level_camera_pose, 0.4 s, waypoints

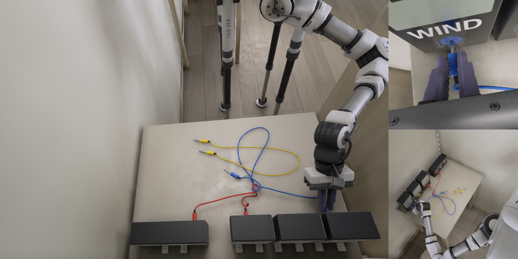R 286 727 123, 4 76 -65, -100 0 -5, 12. Base. Camera 782, -12 87 48, 99 14 0
R572682281504576435400500495012 B500500500

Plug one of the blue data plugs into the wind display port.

R572681274504575434400500495000
